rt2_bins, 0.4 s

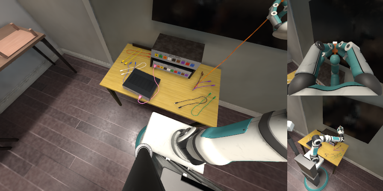R 642 -107 1456, 80 55 23, 50 -40 -77, 19, tips 0 -17 147, 16 -5 147, 11 10 145, 12 -17 93, -14 -7 145. Base. Camera -2 208 1637, 39 16 -91, 37 -93 0

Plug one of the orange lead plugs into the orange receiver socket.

0 130 124 162 134 125 125 248 128 128 128 128 128 128 128 128 128 128 128 128 128 128 128 128 128 128
